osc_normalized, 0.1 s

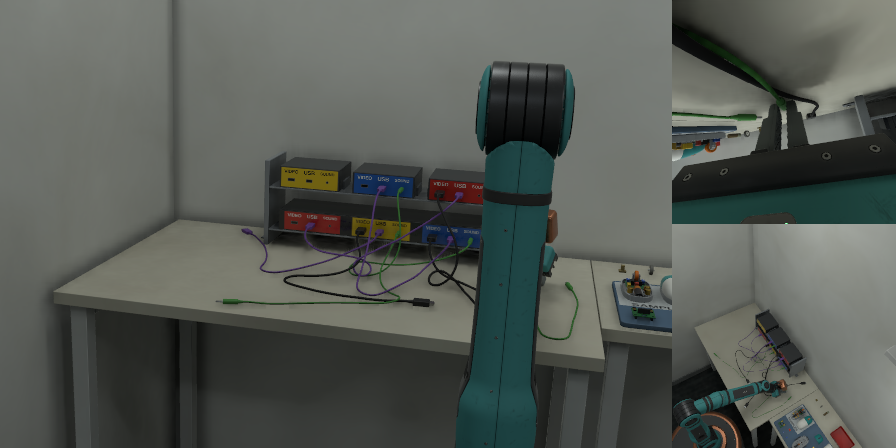R 699 -57 17, 69 -29 -66, 39 92 0, 9. Camera -1082 0 565, 95 20 -25, 21 -98 4

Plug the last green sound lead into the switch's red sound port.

[0.000, 0.000, 0.000, 0.000, 0.000, 0.000, 1.00]
